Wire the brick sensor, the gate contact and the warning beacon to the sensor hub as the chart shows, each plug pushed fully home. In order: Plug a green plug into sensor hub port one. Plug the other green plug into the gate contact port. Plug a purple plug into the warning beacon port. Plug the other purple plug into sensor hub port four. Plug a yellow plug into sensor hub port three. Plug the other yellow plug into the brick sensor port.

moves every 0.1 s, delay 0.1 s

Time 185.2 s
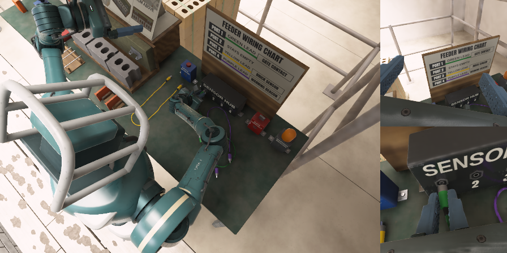C567 R517755405558554561573500432013e520689316 L460621389587523544537528411110e375664399

R506500506
R507500506501500499500
R508500507
R509500509
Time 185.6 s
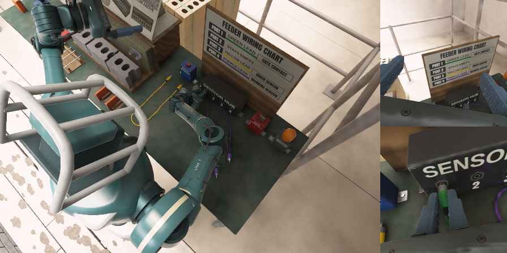C567 R518755405558554561573500431013e519689316 L460621389587523544537528411110e375664399

R511499510
R511499510
hold
hold
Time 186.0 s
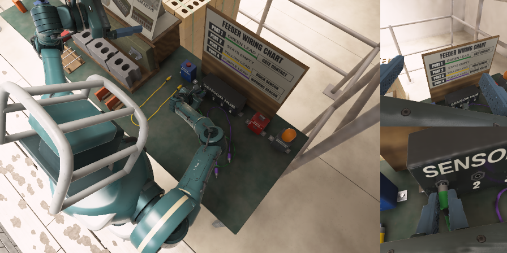C567 R518755406558555560573499431014e519690316 L460621388587523544537528411110e375664399

R512498511
R513498512
hold
hold
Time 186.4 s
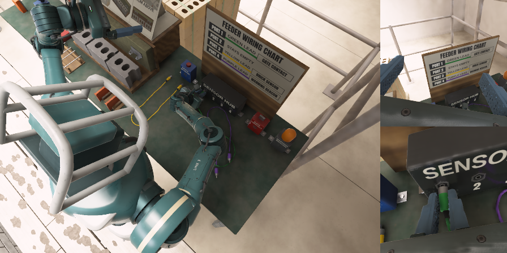C567 R519755406558555560573499431014e519690316 L460621388587523544537528411110e375664399

hold
R507498506
R504498503
R501498499
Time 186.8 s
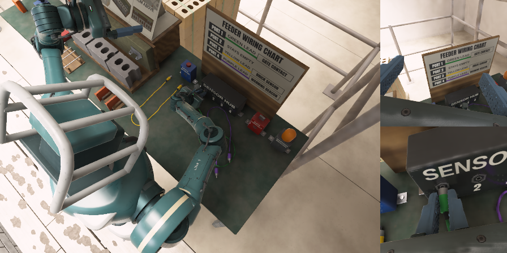C567 R519755406558555561573499431013e519690316 L460621389587523544537528411110e375664399

R498498496
R495498493
R492498491
R494498493
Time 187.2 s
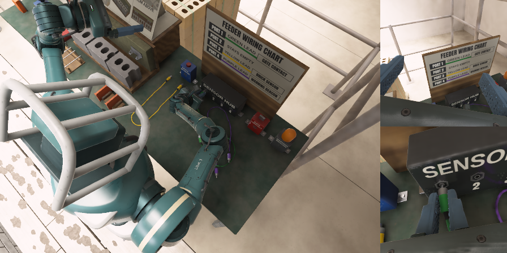C567 R517755404558553562573500432013e520689316 L460621389587523544537528411110e375664399

hold
hold
hold
hold
